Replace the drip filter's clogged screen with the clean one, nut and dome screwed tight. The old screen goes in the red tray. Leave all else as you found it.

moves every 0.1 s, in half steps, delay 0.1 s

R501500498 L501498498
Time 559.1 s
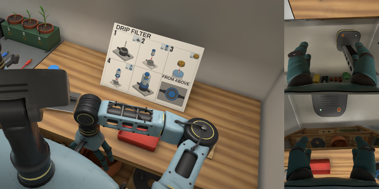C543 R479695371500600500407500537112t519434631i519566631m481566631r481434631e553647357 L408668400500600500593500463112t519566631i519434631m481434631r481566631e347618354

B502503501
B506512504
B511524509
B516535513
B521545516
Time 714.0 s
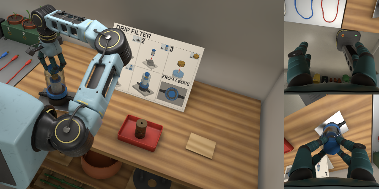C543 R431678456500600500430500571018t519483630i519517630m481520631r481480631e492617411 L346668435500600500597500477112t519566631i519434631m481434631r481566631e293619381

R503502497501646502500
R503502497500646500500
R503502495498646501500e487474489
R503502495500646500500
R503502495500642500500t500512496i500478491m500476490r500525489
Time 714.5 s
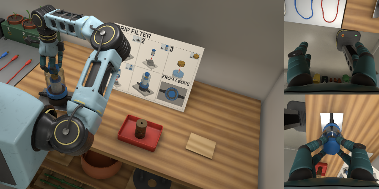C543 R431678456500600500520500598018t519483630i519517630m481520631r481481631e490612409 L346668435500600500597500477112t519566631i519434631m481434631r481566631e293619381

R503502495500630500500t500504498i500492497m500492497r500509497e484472488
R503502495500610500500t500499500i500501500m500501500r500499500
R503502495500576500500t500497500i500503500m500503500r500497500
Rt500495500i500504500m500504500r500495500
Rt499489501i500510500m500509500r500490500
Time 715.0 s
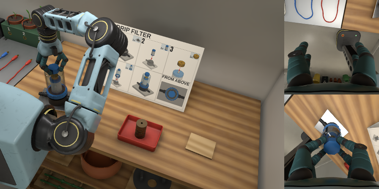C543 R431678456500600500582500557024t520481630i519521630m481523631r481478631e487607407 L346668435500600500597500477112t519566631i519434631m481434631r481566631e293619381

R503500495500502500500t499487501i500511500m500509500r500491500
R501498496501472502500t499492501m500506500
R501498498501440502500t500498500i500503500m500502500r500497500
R501498498500402500500t500501500r500499500e511520509
R501500498500376500500r500501500
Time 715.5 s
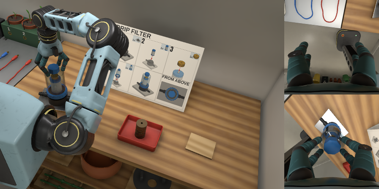C543 R431678456499600500577501563046t519469631i519531631m481531631r481469631e488607407 L346668435500600500597500477112t519566631i519434631m481434631r481566631e293619381

R502498499500360500500e511526511
R501500498500354500500
R501498498500352500500
R501500498500350500500e510528512
R501500498500350500500
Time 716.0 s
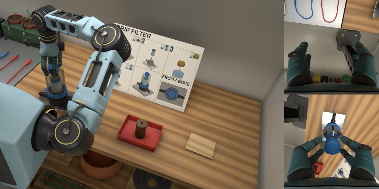C543 R431678456500600500488500599045t519470631i519531631m481531631r481470631e491613409 L346668435500600500597500477112t519566631i519434631m481434631r481566631e293619381

R501500498500350500500e507524509
R501498498500350500500
R501498498500350500500e505524509
R502498499500350500500
R501500498500350500500e504522507
